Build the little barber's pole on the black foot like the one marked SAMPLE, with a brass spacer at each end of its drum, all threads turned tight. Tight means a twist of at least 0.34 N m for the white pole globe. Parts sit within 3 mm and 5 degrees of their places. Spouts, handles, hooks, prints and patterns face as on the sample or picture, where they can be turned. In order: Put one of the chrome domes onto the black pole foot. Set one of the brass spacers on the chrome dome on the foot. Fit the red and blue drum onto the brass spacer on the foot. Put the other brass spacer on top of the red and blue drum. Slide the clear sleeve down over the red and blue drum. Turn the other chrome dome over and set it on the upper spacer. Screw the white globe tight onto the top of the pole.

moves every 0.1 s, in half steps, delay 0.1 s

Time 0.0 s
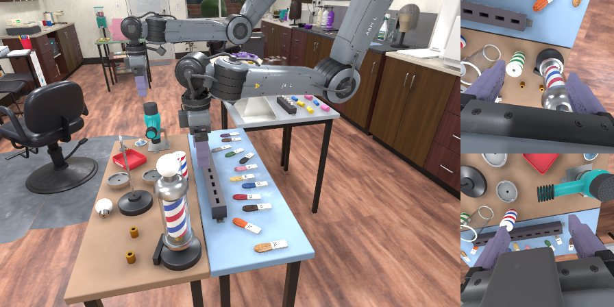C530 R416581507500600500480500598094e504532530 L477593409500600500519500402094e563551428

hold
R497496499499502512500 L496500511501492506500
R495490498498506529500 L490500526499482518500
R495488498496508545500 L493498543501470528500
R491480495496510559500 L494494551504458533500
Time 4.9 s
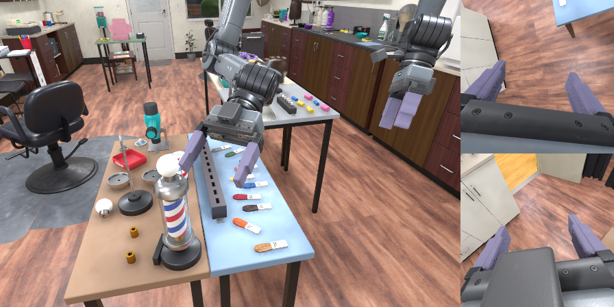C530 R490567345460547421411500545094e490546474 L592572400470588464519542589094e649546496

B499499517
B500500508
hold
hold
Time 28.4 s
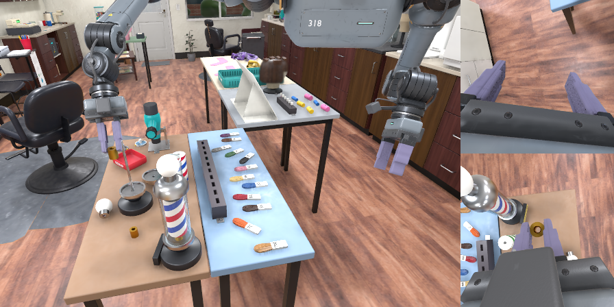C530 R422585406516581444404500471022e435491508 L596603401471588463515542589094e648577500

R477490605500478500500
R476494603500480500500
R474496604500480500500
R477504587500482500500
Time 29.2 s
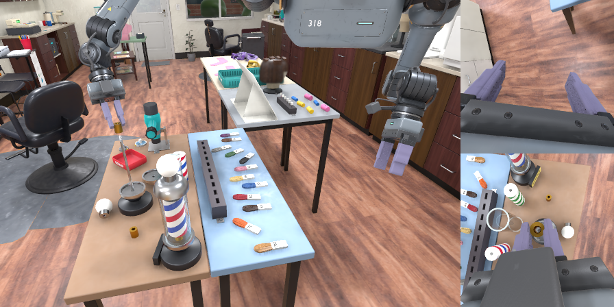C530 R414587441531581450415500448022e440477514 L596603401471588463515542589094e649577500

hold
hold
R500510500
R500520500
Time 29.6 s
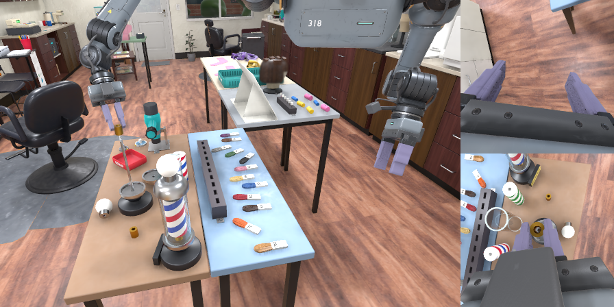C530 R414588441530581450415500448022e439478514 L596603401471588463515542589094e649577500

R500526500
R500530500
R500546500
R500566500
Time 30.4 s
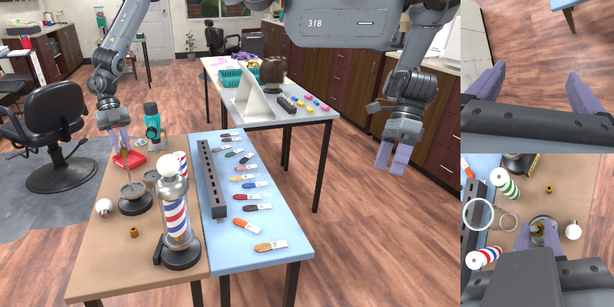C530 R414610441531581450415500448022e435494509 L596603401471588463515542589094e649577500

R500590500
R498588501
R500578500
R500562500
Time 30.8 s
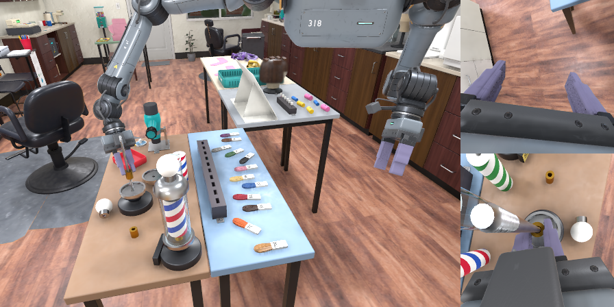C530 R414630441531581450415500448022e435512504 L596603401471588463515542589094e649577500

R500542500
R500526500
R498512501
hold
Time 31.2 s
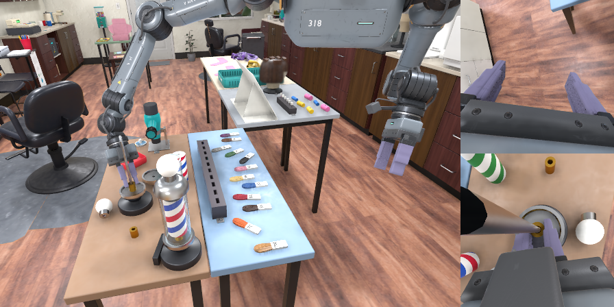C530 R414641441531581450415500448022e437522501 L596603401471588463515542589094e649577500

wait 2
R502500499500500500540
R502500499500500500540
R500500500500500500540
R500500500500500500540
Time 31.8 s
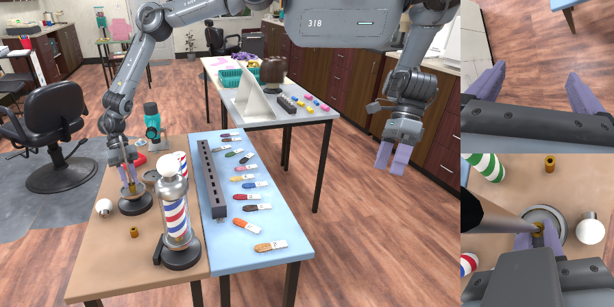C530 R414641441531581450415500448022e437522501 L596603401471588463515542589094e649577500

R500500500500500500540
R500500500500500500540
hold
hold
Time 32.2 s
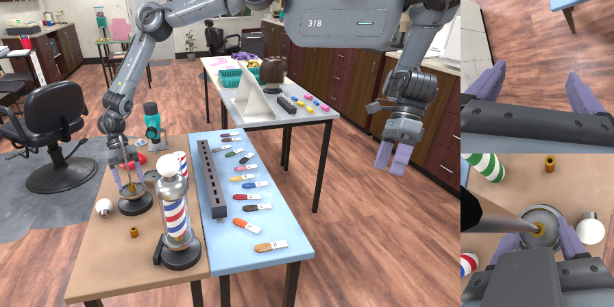C530 R414641441531581450415500448063e437522501 L596603401471588463515542589094e649577500

hold
hold
R500486500
R500460500
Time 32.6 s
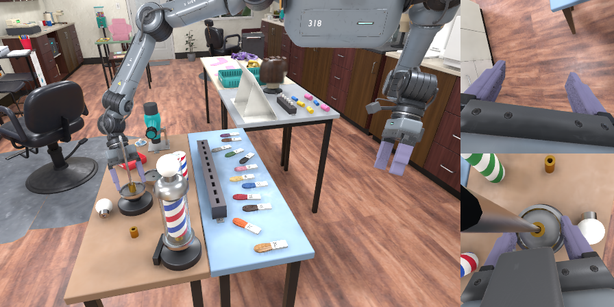C530 R414640441531581450415500448072e437522501 L596603401471588463515542589094e649577500

R498432501
R497410499
R499398498
R500396500
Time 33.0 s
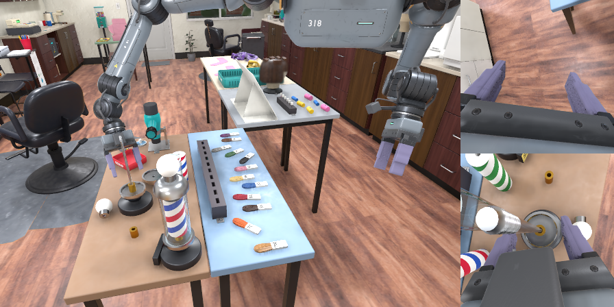C530 R413624441530581450414500448072e435509505 L596603401471588463515542589094e648577500

R501410502
R500430500
R502458499
R502482499
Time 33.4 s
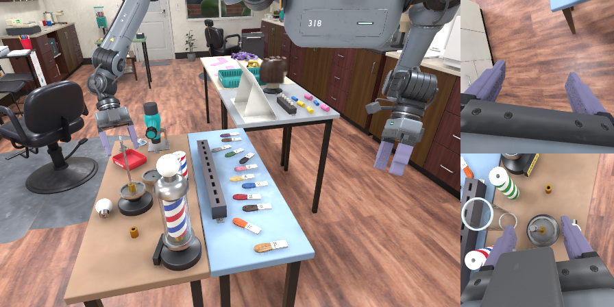C530 R413606441530581450415500448072e436491510 L596603401471588463515542589094e648577500

hold
hold
hold
R500498500 L500496500
R500484500e500490504 L500484500e504484498
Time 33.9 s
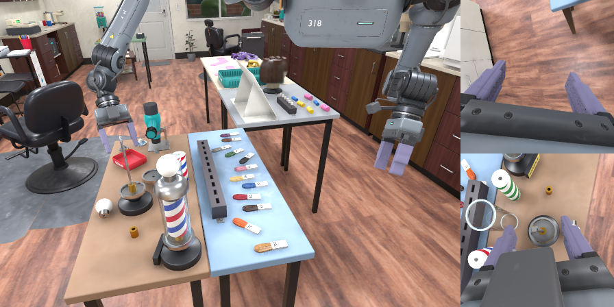C530 R414605441531581450415500448072e436490510 L596603401471588463515542589094e649577500

R500468500e500472504 L500468500e500466500
R497454499e501458502 L498454501e503458497
R500448500e501452502 L500448500e509462491
R500454500e501456502 L499454498e506462493
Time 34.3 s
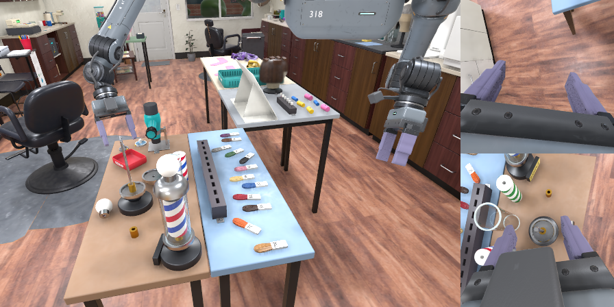C530 R413597441531581450415500448072e436484510 L596594401471588463515542589094e649571500

R500460500e500460500 L499460498e499460498
R500460500e500460500 L500460500e498458501
R500462500e499462498 L500462500e497456503
R500474500e498470496 L500474500e490456511
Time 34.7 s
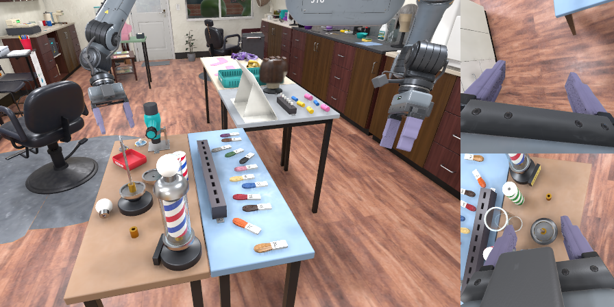C530 R414588441531581450415500448072e436475511 L596585400471588463515542589094e650562499

hold
hold
hold
hold
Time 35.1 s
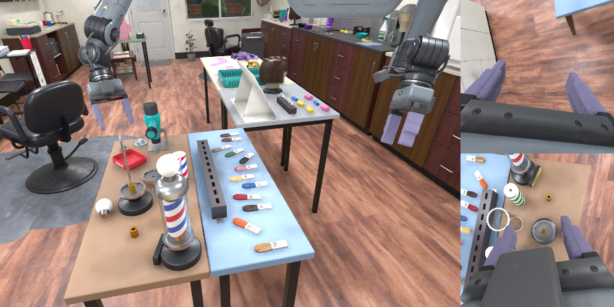C530 R414586441531581450415500448072e436471510 L596583400471588463515542589094e649557500

hold
R495496528504492505500
R491494559507482510500
R488494586509472516500
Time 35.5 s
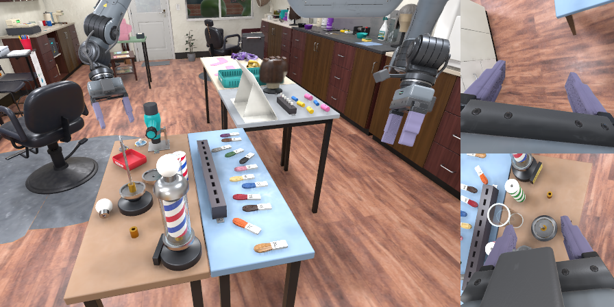C530 R413585445531583453417499444072e436470511 L596583400471588463515542589094e649557500

R492498600513466520500
R509510588516456526500
R533524564518448531500
R558538531521446532500
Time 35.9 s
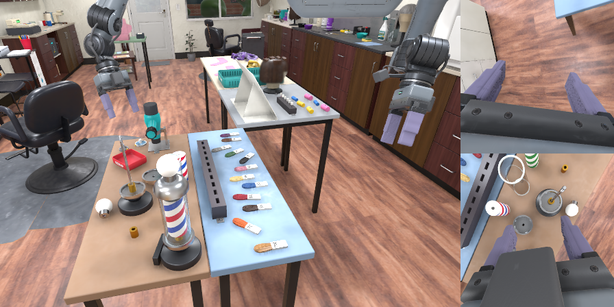C530 R413586464527592470437493422072e438461511 L596583401471588463515542589094e649557500

R572546509521446532500
R576550499521444532500
R576552499521446532500
R571558512516460526500
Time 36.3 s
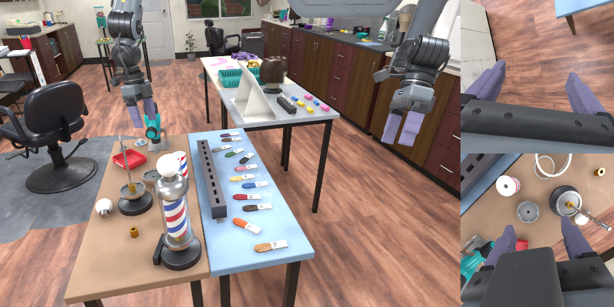C530 R431598467507600495482497402072e436462505 L596583400471588463515542589094e649557500

R567566527509474516500
R561574538506488508500
R553572540
R540560535500500500500
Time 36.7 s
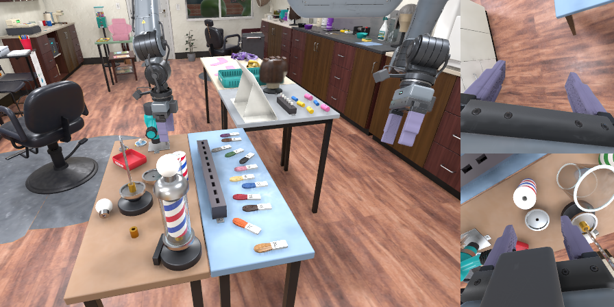C530 R443612473500600501494501400072e435472505 L596583400471588463515542589094e649557500

R526544523
R512522512
R503506503
hold
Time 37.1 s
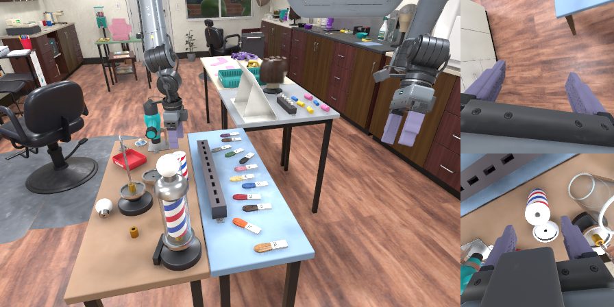C530 R448619478500600500494500400072e435481506 L596583400471588463515542589094e649557500

hold
R500518500
R498536501
R500544500
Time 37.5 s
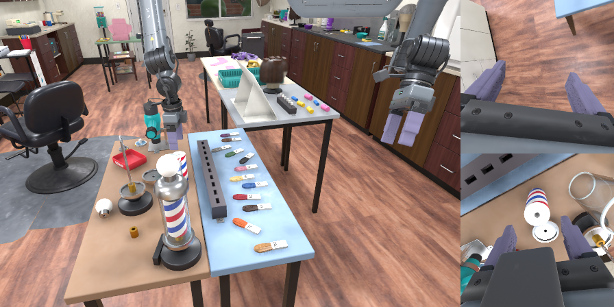C530 R448622477500600500494500400072e435482506 L596583400471588463515542589094e649557500

R500544500
R500540500
R500534500
R500530500
